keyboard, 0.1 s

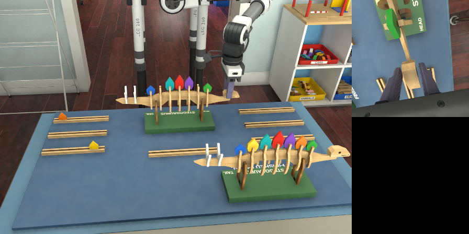R 195 593 971, 0 100 0, -9 0 100, 31. Base. Camera 739, 0 59 81, 100 -1 0

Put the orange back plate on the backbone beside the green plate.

> r6 z5
